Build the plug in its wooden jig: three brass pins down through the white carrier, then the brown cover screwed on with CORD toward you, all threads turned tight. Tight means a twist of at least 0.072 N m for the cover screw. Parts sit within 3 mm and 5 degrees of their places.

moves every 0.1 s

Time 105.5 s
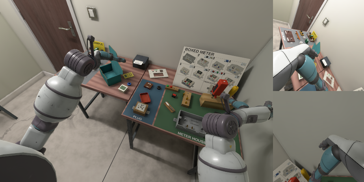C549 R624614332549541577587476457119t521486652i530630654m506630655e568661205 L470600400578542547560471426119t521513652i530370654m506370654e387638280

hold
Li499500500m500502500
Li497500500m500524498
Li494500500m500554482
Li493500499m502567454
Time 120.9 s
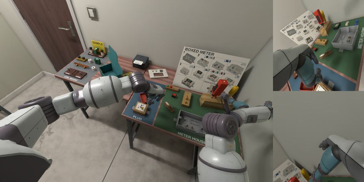C549 R624613332549541577587476457119t521486652i530630654m506630655e568661205 L532662370501600500415501447008t524462633i526421636m509446593e397614320

L551501513500503500500
L551502513
L551502513501502500500e549501517
L551502514501502500500
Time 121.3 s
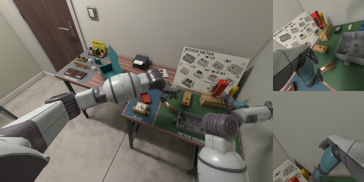C549 R624613332549541577587476457119t521486652i530630654m506630655e568661205 L553663376500600499413500451008t524462633i526421636m509446593e418616328

L550501514501503500500
L551502513501503500500
L551501513501502500500
L549501513501502500500
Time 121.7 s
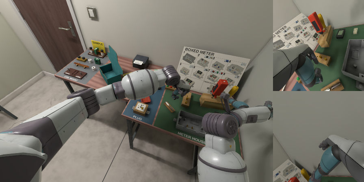C549 R624613332549541577587476457119t521486652i530630654m506630655e568661205 L574663381500600499411499454008t524462633i526421636m509446593e440615333

L546502512501502500500
L537501510501502499500
L527501507
L515501505
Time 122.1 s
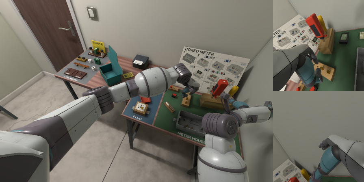C549 R624614332549541577587476457119t521486652i530630654m506630655e568661205 L588663385500600499410500456008t524462633i526421636m509446593e457612334

L506501502501500500500
hold
hold
hold
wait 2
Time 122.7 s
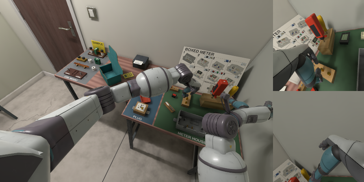C549 R624613332549541577587476457119t521486652i530630654m506630655e568661205 L589664385500600500410500456008t524462633i526421636m509446593e459612334

L500507500
L499515501e500502498
L499520501
L499518501
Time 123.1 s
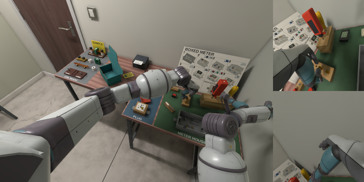C549 R624613332549541577587476457119t521486652i530630654m506630655e568661205 L589669386500600500410500456008t524462633i526421636m509446593e459613333

L500514500
L500510500
hold
hold
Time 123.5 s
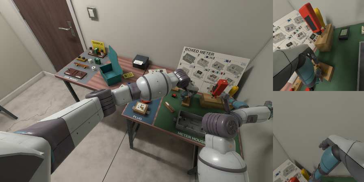C549 R624614332549541577587476457119t521486652i530630654m506630655e568661205 L589673386500600500410500456008t524462633i526421636m509446593e460614332

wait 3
Lt500497500i500504500
Lt500496500i500505500
Li501505500
Lt500497500i501505500
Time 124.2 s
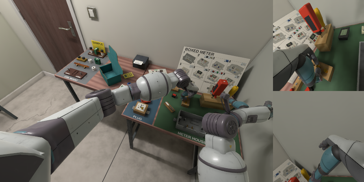C549 R624614332549541577587476457119t521486652i530630654m506630655e568661205 L589673386500600500410500456003t524459633i527426636m509446593e460614332

Lt500497500i501505500
Lt500497500i500505500
Lt500499498i500502498m500500499
Lt501497497i501504497m500500496
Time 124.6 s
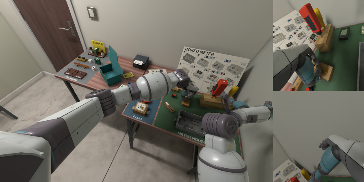C549 R624614332549541577587476457119t521486652i530630654m506630655e568661205 L589673386500600500410500456000t524458634i527429636m509446593e460614332

L500501500t501494496i501505496
Lm500500496
Lt501493498i501506498m500500496
Lt501494498i501506498m500500496
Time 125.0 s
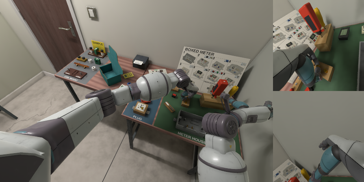C549 R624614332549541577587476457119t521486652i530630654m506630655e568661205 L589673386500600500410500456000t524457632i527429635m509445588e460614332

Lm500500496
Lm500500496
hold
L500496500i501506497m500500496
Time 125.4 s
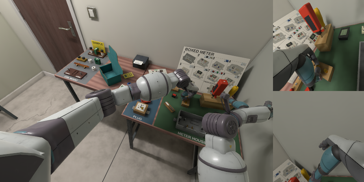C549 R624614332549541577587476457119t521486652i530630654m506630655e568661205 L589673386500600500410500456000t524457632i527430635m509445583e460614332

L500489500
L500482500
L499479500m500499498
L496476500500501500500
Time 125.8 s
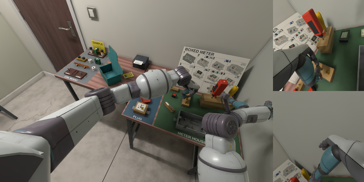C549 R624614332549541577587476457119t521486652i530630654m506630655e568661205 L589667386500600500410500456000t524457632i527430635m509445580e459613333

L490470499499503500500
L476473496499505500500
L460483493499509500500e457494506
L447494490500512500500e446497503
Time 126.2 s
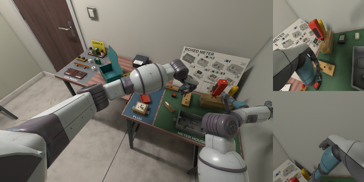C549 R624614332549541577587476457119t521486652i530630654m506630655e568661205 L579657384500600500407500463000t524457632i527430635m509444579e448610336

L443497490500513500500e444497500
L444498490499512500500e446496497
L445499490498512501500
L445499490498513501500
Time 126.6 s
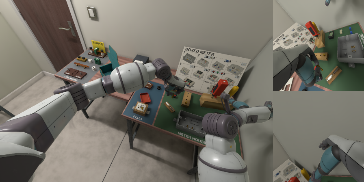C549 R624613332549541577587476457119t521486652i530630654m506630655e568661205 L557656380500600501402500479000t524457632i527430635m509444579e426608335

L444499490499513500500
L443498491499512500500
L443498490499512501500
L444498490498513501500
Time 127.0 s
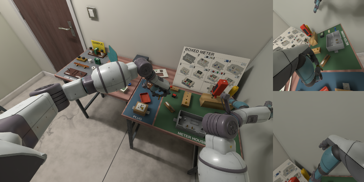C549 R624613332549541577587476457119t521486652i530630654m506630655e568661205 L534655376500600501400500497000t524457632i527430635m509444579e406605331

L444499490498513501500
L447501491499512500500
L453506491499511500500
L465513493499508501500
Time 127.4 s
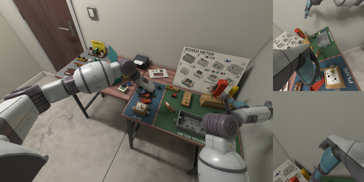C549 R624613332549541577587476457119t521486652i530630654m506630655e568661205 L513655372501600501401500514000t524457632i527430635m509444579e389602324

L482518497
L496517499
L501509501
hold
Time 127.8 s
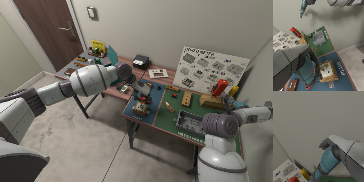C549 R624613332549541577587476457119t521486652i530630654m506630655e568661205 L508661371500600500402500517000t524457632i527430635m509444579e387603322

hold
hold
hold
hold
hold
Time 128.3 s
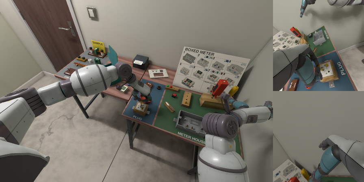C549 R624613332549541577587476457119t521486652i530630654m506630655e568661205 L508661371499600500402499517000t524457632i527430635m509444579e387603322

L501503499500500498500
L502506499500500496500
L501507499e498502497
L501506500500500498500
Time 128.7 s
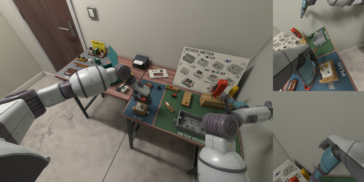C549 R624613332549541577587476457119t521486652i530630654m506630655e568661205 L509663371503600500402503517000t524457632i527430635m509444579e387604321

L500505500
L500506499
L500503500
hold
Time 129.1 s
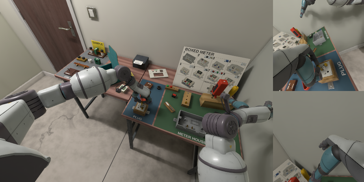C549 R624613332549541577587476457119t521486652i530630654m506630655e568661205 L509664371504600500402504517000t524457632i527430635m509444579e387605320

hold
hold
L500504500
L500508500
L500511500
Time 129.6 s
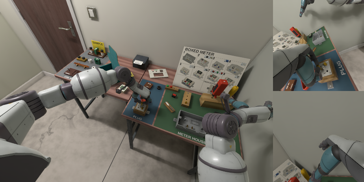C549 R624614332549541577587476457119t521486652i530630654m506630655e568661205 L509667371504600500402504517000t524457632i527430635m509444579e387605320

L500511500
L500511500
L500510499
L500507500
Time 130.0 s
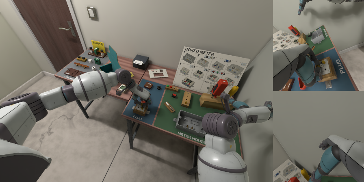C549 R624613332549541577587476457119t521486652i530630654m506630655e568661205 L509671371504600500402504517000t524457632i527430635m509444579e388607319

L500505500
hold
hold
hold
Lt500497499i501503498
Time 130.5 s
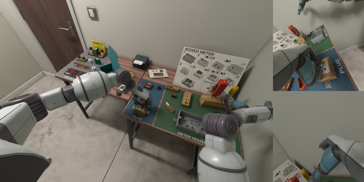C549 R624614332549541577587476457119t521486652i530630654m506630655e568661205 L509671371504600500402504517000t524457632i527430635m509444579e388607319

Lt500500501i500501500
Lt500501500i500499500
hold
Lt500501499i500499500
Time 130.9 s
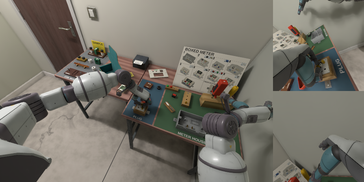C549 R624614332549541577587476457119t521486652i530630654m506630655e568661205 L509672371504600500402504517002t524459633i527429635m509444579e388607319

L500501500i499498500
Lt500505500i499494500m500500501
Lt501505500i499491500m500501506
Li499491501m500502509
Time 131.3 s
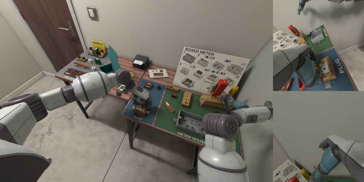C549 R624613332549541577587476457119t521486652i530630654m506630655e568661205 L509672371504600500402504517008t524463632i527423634m509445582e388607319

Lt500500501i499493502m500502509
Lt500498501i499495502m500500507
Lm500499505
Lt500499500m500499504
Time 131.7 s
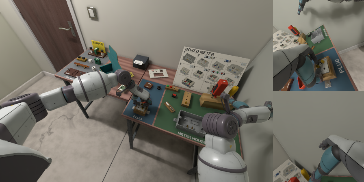C549 R624613332549541577587476457119t521486652i530630654m506630655e568661205 L509672371504600500402504517008t524462633i526421634m509446591e388607319

Lt500497499i500501500m500500501
Lt500495498i500504499m500500496
L501496501t501494498i501505499
L500487501t500502501i500499502m500500502
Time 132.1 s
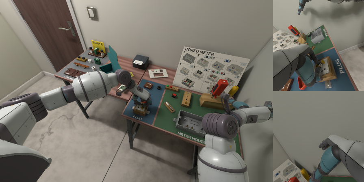C549 R624614332549541577587476457119t521486652i530630654m506630655e568661205 L509671371504600500402504517002t525458632i527425633m509446589e388607319

L505477501500498500500
L514472501499494500500
L523478501499490500500
L518488501
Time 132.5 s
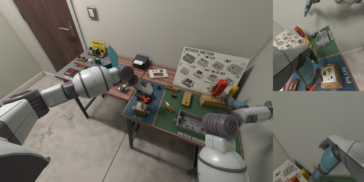C549 R624613332549541577587476457119t521486652i530630654m506630655e568661205 L515661371504600500400504508007t524461633i526422636m509446593e389605322

L508498500
hold
L499501500500500500500
hold
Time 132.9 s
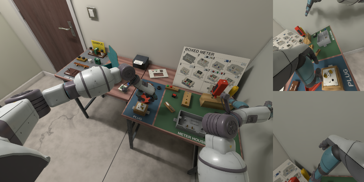C549 R624613332549541577587476457119t521486652i530630654m506630655e568661205 L516661371504600500400504508007t524461633i526422636m509446593e390606322

L500500500
L500500500
L497500500500501500500
L496500500500502500500
